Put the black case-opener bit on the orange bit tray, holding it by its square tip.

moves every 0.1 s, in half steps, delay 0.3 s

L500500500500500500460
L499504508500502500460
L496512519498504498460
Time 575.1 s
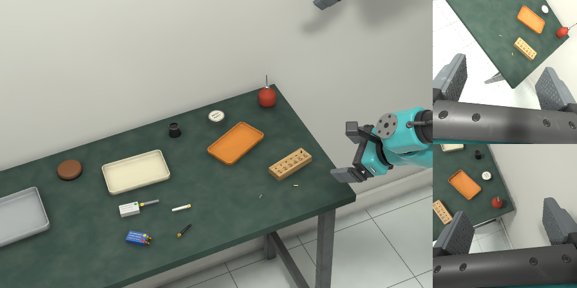C545 R543760648422562509490473596094 L548785524432558545541479589094

L492524537494506497460
L488536558491510495467
L484548578489512493500
L483554588487514493500
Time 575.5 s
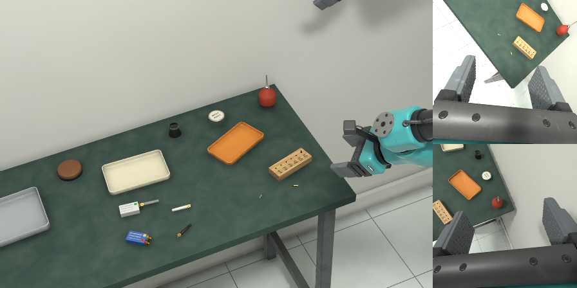C545 R543760648422562509490473596094 L548787526434559546543480588068

L484556592487516493500
L482558594487514493500
L480558595487514493500
L481558590487514495500
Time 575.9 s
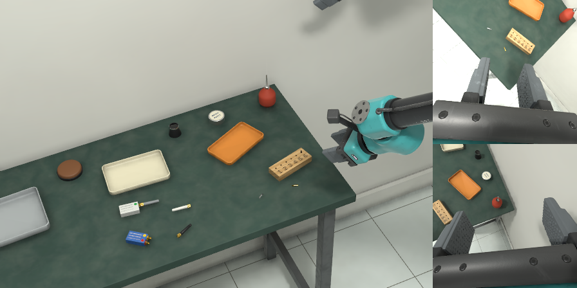C545 R543759648422562510490473596094 L544799546442567546551486585040

L481562588489512495500
L481564588489512495500
L479566587488512497500
L479568583488510497500
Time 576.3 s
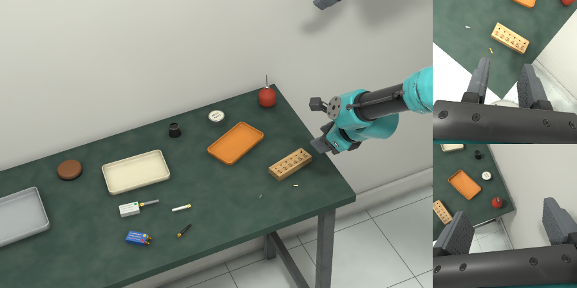C545 R543759648422562510490473596094 L540810564449573545558491581040

L478572579490508497500
L477574571489508495500
L480568558492506497500
L482560542492504497500
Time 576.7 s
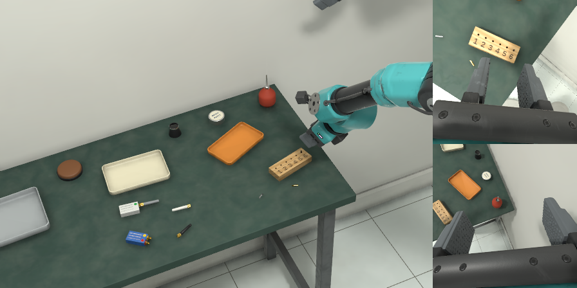C545 R543759648422562510490473596094 L536825582455579542564496577040

L485548528494502497500
L489532513
L495518507498500500500
hold
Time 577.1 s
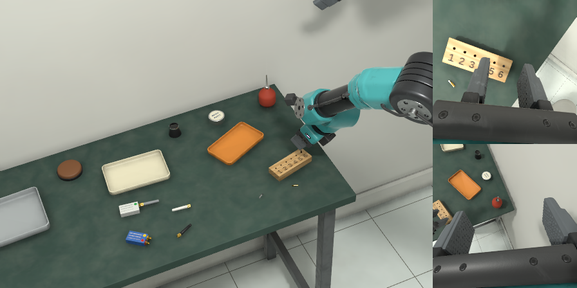C545 R543760648422562510490473596094 L532840594459583538567500574040

L498500500500500500500
hold
hold
L500500500500500500494
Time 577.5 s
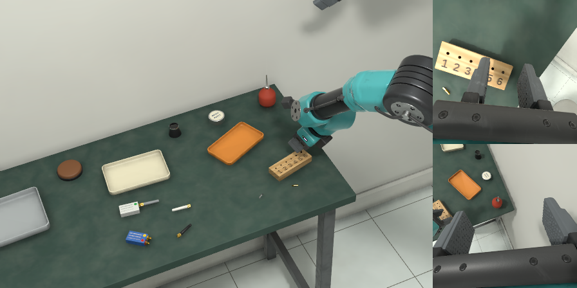C545 R543759648422562509490473596094 L531843595459584537567500574040

L498508504
L497518508500500500494
L495524509
L497524506500500500494
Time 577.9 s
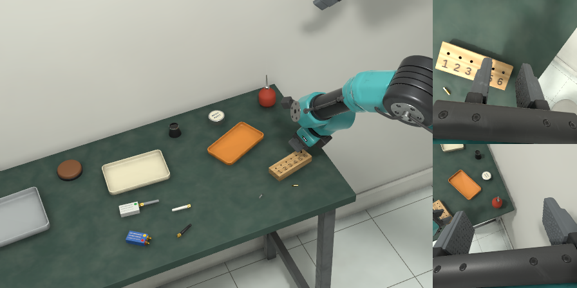C545 R543759648422562509490473596094 L531843595459584537567500574034

L498518504
L500510502500500500494
L500506500
hold
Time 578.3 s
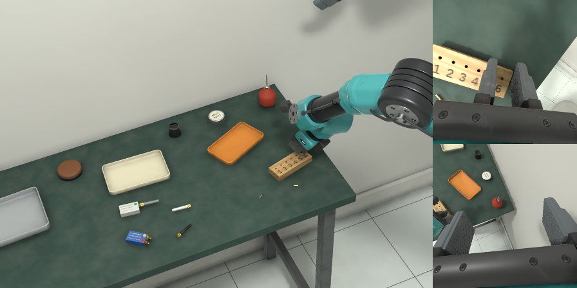C545 R543759648422562509490473596094 L530848597459584537567500574022

hold
L500500500500500500494
hold
L500500500500500500497
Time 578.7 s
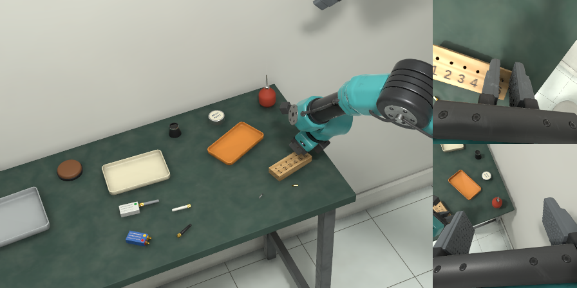C545 R543759648422562509490473596094 L530849597459584537567500574016

hold
L500500500500500500497
hold
hold
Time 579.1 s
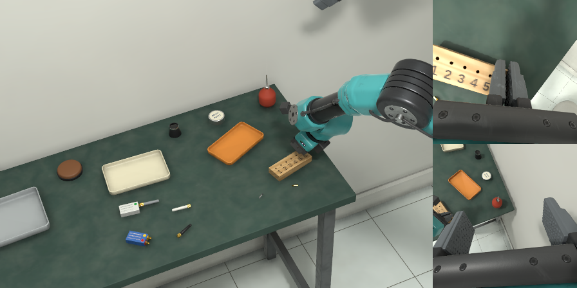C545 R543760648422562509490473596094 L530849597459584537567500574005

hold
L500496500
L500492500500500500504
L500484500
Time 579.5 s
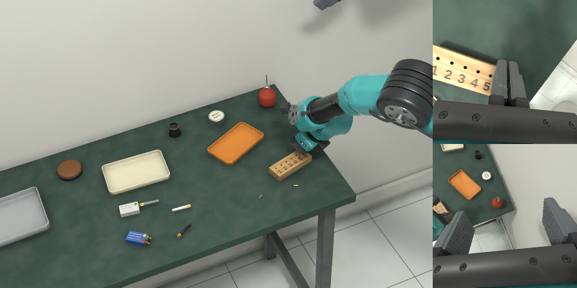C545 R543760648422562509490473596094 L530849597459584537567500574002

L498478500
L488468503
L475464509500498500500
L450468517500492500500
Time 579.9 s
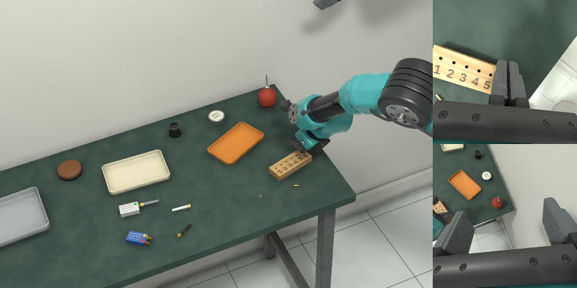C545 R543759648422562509490473596094 L530846597459584537567500574002

L426478526500486500500
L411488530500482500500
L405494530502478502500
L403500530500476502500
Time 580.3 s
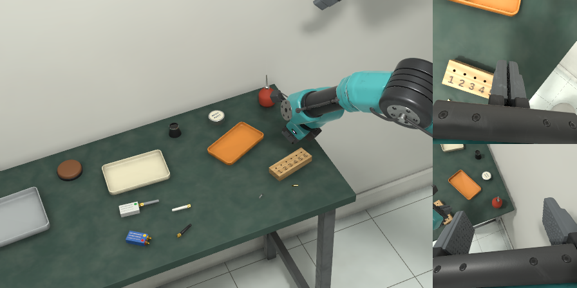C545 R543759648422562509490473596094 L520839600458584534563500578002

L405504530500478502500
L410510528500480502500
L418518525500482502500
L438528519500486502500
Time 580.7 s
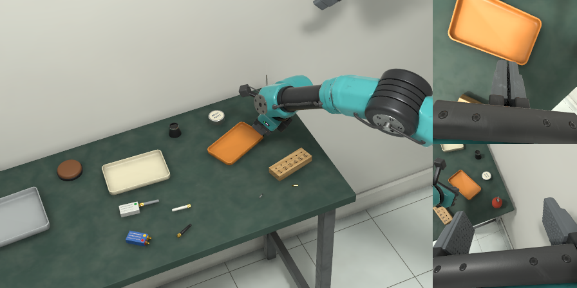C545 R543759648422562510490473596094 L499839607453584527550500587002

L459536512500492502500
L479532506500496502500
L492524503
hold
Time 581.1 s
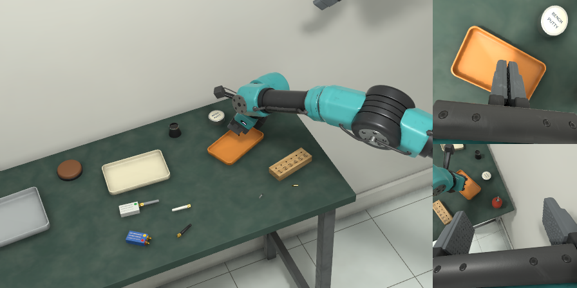C545 R543759648422562509490473596094 L486844612450584523541500591002

L500504500
hold
hold
L500508500
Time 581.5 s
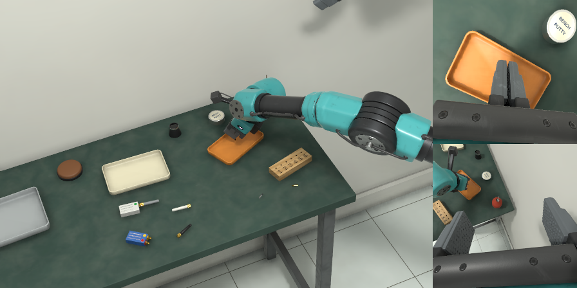C545 R543759648422562509490473596094 L485847612449583522540500592002

L500516500
L500518500
L500514500
L500510500
L500506500
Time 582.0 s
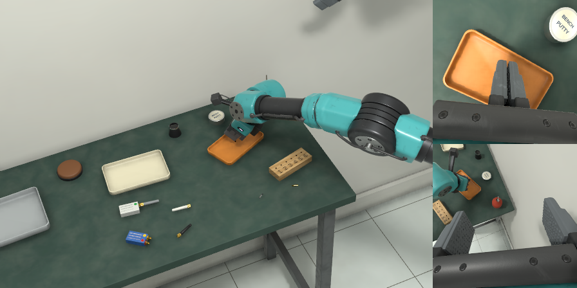C545 R543759648422562509490473596094 L485849612450583522540500591002

L500504500
hold
hold
L500504500500500500513
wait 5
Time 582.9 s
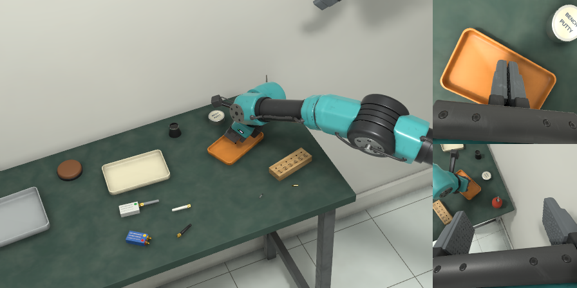C545 R543759648422562509490473596094 L485850612449583522540500591002

hold
hold
L500492500500500500540
L500480500500500500540
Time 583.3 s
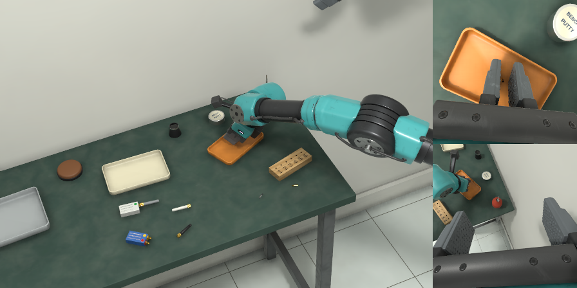C545 R543759648422562509490473596094 L485851612449583522540500591015

L504458498500500500537
L513434495
L527420489
L537420484
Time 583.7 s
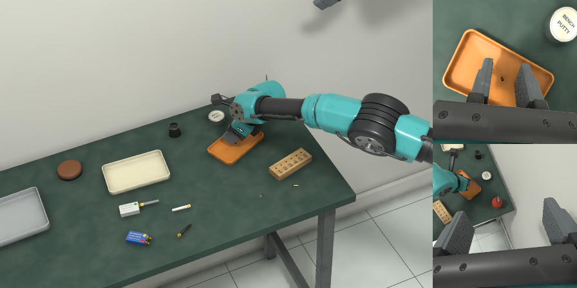C545 R543760648422562509490473596094 L485848612449583522540500592037

L535436484
L527456489
L515478494
L506490497
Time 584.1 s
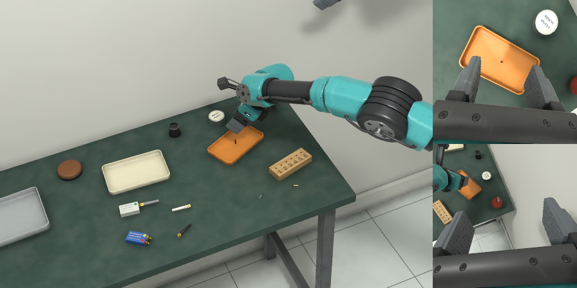C545 R543760648422562509490473596094 L491832609449583522540500591060

hold
hold
hold
hold
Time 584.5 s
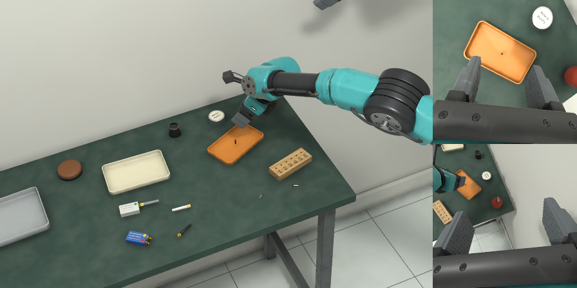C545 R543759648422562509490473596094 L494827608449583522540500592060

hold
hold
hold
hold
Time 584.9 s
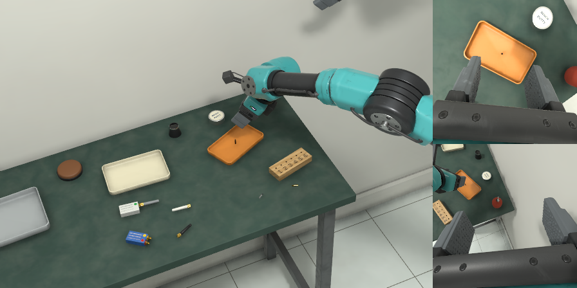C545 R543760648422562509490473596094 L494827608449583522540500592060

hold
hold
hold
hold
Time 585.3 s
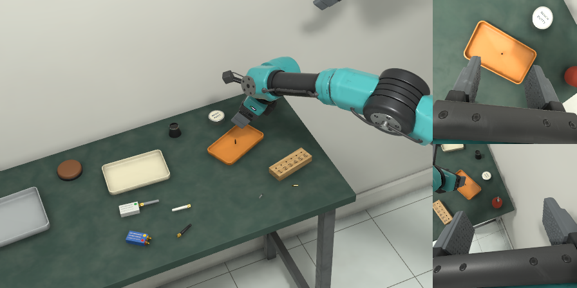C545 R543759648422562509490473596094 L494827608449583522540500592060

done
